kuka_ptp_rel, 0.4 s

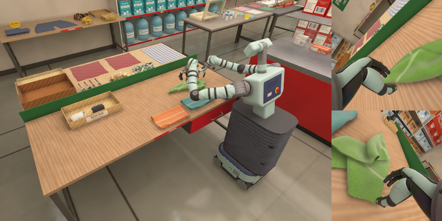R joints 85 16 -34 58 82 -83 7, 675 50 791, 0 0 -100, 51 86 0, 40, tips 11 13 105, 20 66 105, 3 66 105. L joints 64 61 -16 101 94 -126 92, 616 326 883, -10 -3 -100, -95 -30 10, 30, tips 13 -18 104, 17 -61 105, 3 -61 105. Torso joints 111. Base. Camera -550 1367 1814, 62 -45 -64, -58 -81 0

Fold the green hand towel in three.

R: PTP_REL {A1 0.86, A2 -1.24, A3 1.65, A4 -4.24, A5 5.93, A6 -2.37, A7 -11.53}
R: GRIP(40.8)
R: SET_thumb({thumb_x 2.2, thumb_y 0.3, thumb_z -0.1})
R: SET_index({index_x -0.7, index_y 0.1, index_z 1.0})
L: GRIP(30.3)
